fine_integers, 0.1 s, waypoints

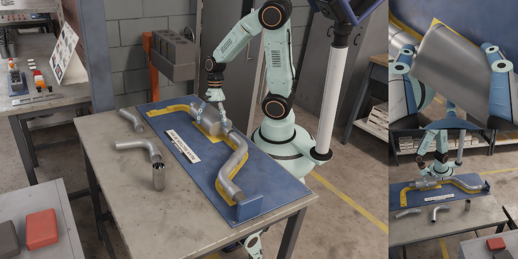R 172 -169 44, 13 29 -95, 2 -96 -29, 132, tips 0 -85 146, 65 26 150, -62 26 149. Base. Camera 874 829 748, -44 -73 -53, -87 49 4
17168,-16876,4352,-28376,51,-1833,13228,0,-8464,14563,6525,2646,14952,-6232,2558,14934,0,0,0

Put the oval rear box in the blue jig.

17116,-16157,4352,-28494,53,-1830,11740,0,-8438,14574,2332,1746,15128,-2348,1821,15047,27,22,1
